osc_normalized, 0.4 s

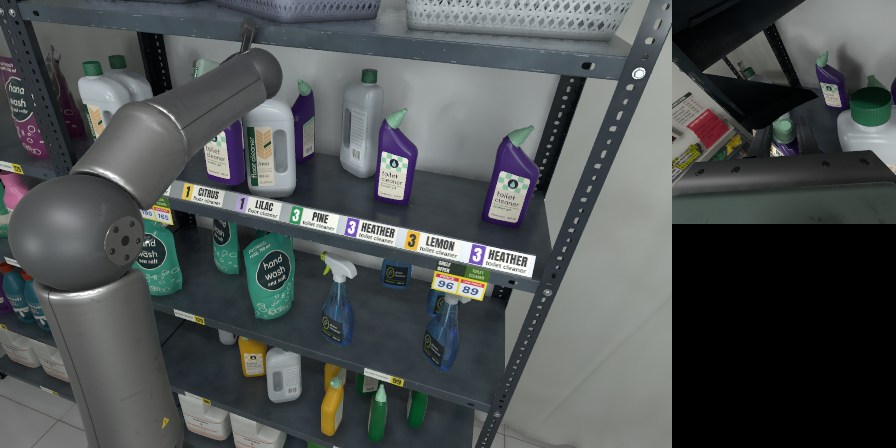R 548 211 1021, 55 78 -29, 69 -63 -36, 29. Base. Camera -143 -283 1240, 80 26 -54, 33 -94 3

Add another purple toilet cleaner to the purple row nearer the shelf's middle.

[-0.032, -0.494, -0.017, 0.001, -0.005, 0.095, 0.98, 0.000, 0.000, 0.000]
